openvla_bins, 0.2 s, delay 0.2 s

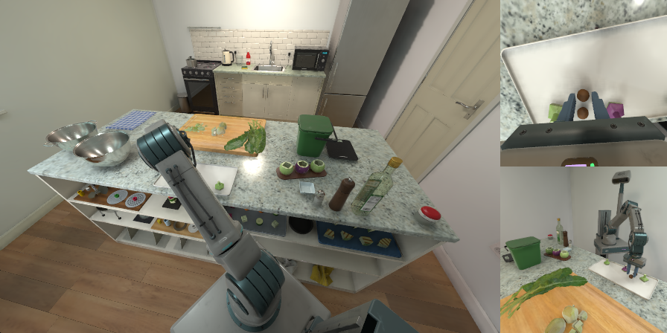R -344 29 867, 0 74 67, 97 17 -19, 30. Base. Head -45 42. Camera 638, 0 -74 -67

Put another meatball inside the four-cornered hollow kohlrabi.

128 129 129 128 128 128 70 128 128 128 128 128
